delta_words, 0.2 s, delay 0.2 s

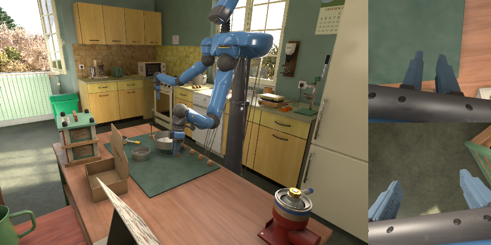R -262 500 2179, 0 100 0, 15 0 -99, 94. L -37 523 1005, -11 99 -6, 32 -2 -95, 24. Base. Camera 1453, 1 34 94, 100 -2 0

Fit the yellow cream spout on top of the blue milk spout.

R right 1 up 1 near 1 L right 1 near 1 B551403501
